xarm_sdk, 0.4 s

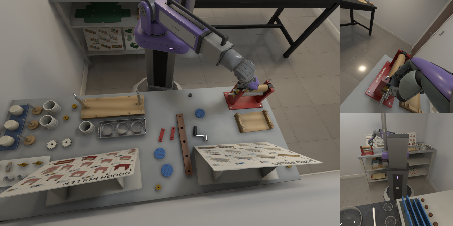R 339 527 1022, -18 -6 -98, -26 97 -2, 18, tips 14 30 122, 23 62 122, 6 63 122, -8 29 64, -17 31 57. Base. Camera 905 173 1705, -44 -1 -90, -16 99 7
arm.set_servo_cartesian([339.3, 527.3, 1022.3, -179.0, -10.7, -165.2])
arm.set_gripper_position(160)
arm.move_thumb(14.5, 29.9, 121.9)
arm.move_index(23.0, 62.2, 122.5)
arm.move_middle(6.0, 62.7, 122.2)
arm.move_ring(-7.7, 29.0, 63.9)
arm.move_little(-17.3, 30.8, 56.6)
base.move(0.0, 0.0, 0.0)

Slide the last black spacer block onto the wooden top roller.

arm.set_servo_cartesian([339.5, 527.1, 1020.7, -179.0, -10.6, -165.1])
arm.set_gripper_position(172)
arm.move_thumb(14.5, 28.7, 121.9)
arm.move_index(23.0, 63.3, 122.6)
arm.move_middle(6.2, 63.6, 122.1)
arm.move_ring(-8.0, 28.8, 63.0)
arm.move_little(-16.5, 30.8, 57.0)
base.move(0.1, -0.1, 0.0)
